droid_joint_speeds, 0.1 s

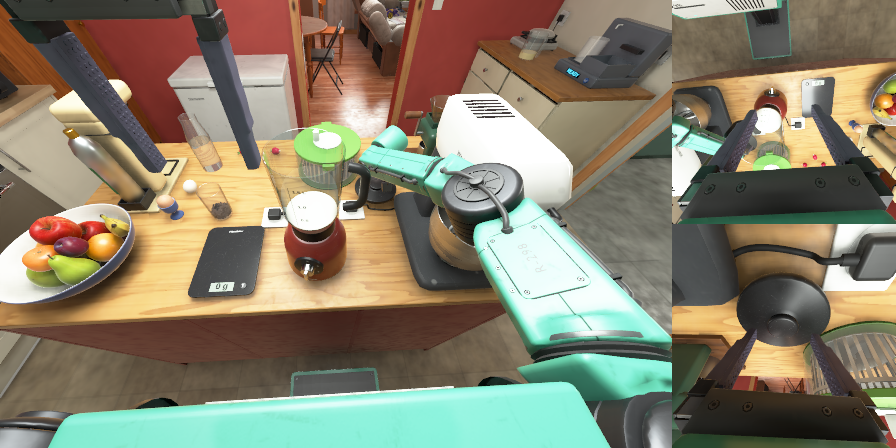R joints 87 9 -124 41 94 -45 46, 705 -172 959, 45 -6 -89, 12 99 0, 80. L joints 160 38 -121 91 -38 108 -133, 311 113 1351, 0 0 -100, 0 100 0, 80. Torso joints 854. Camera 128 -3 1479, 60 -3 -80, -5 -100 0

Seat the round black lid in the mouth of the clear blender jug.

[-0.11, -0.07, 0.04, -0.17, 0.00, 0.03, -0.07, 0.00, 0.01, 0.01, 0.00, 0.01, 0.00, 0.00, 0.01, 0.00, 0.001]
